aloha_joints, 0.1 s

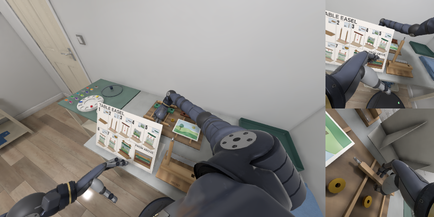R joints 38 39 -26 53 86 -91 -131, 551 -356 816, 31 15 -94, -44 90 0, 28, tips 15 25 124, 24 68 125, 6 68 125, -10 40 66, -22 39 59. L joints 59 56 -89 130 85 -26 35, 302 9 977, -52 -57 -64, -74 67 0, 96, tips 15 12 123, 21 -106 124, 4 -106 125, -13 -107 122, -28 -104 102. Torso joints 746. Base. Head -38 44. Camera 115 -51 1461, 56 -45 -70, -62 -78 0
[1.026, 0.986, -1.558, 2.276, 1.478, -0.449, 0.609, 1.00, 0.015, 0.012, 0.123, 0.021, -0.106, 0.124, 0.004, -0.106, 0.125, -0.013, -0.107, 0.122, -0.028, -0.104, 0.102, 0.665, 0.677, -0.454, 0.920, 1.509, -1.584, -2.284, 0.29, 0.015, 0.025, 0.124, 0.024, 0.068, 0.125, 0.006, 0.068, 0.125, -0.010, 0.040, 0.066, -0.022, 0.039, 0.059, 0.746, 0.000, 0.000, 0.000, -0.669, 0.769]

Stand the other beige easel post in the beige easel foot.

[1.026, 0.986, -1.558, 2.275, 1.480, -0.449, 0.607, 1.00, 0.015, 0.012, 0.123, 0.021, -0.106, 0.124, 0.004, -0.106, 0.125, -0.013, -0.107, 0.122, -0.028, -0.104, 0.102, 0.667, 0.672, -0.456, 0.907, 1.506, -1.580, -2.293, 0.21, 0.015, 0.029, 0.124, 0.024, 0.063, 0.125, 0.006, 0.064, 0.125, -0.010, 0.040, 0.066, -0.021, 0.040, 0.059, 0.746, 0.000, 0.000, 0.000, -0.669, 0.769]
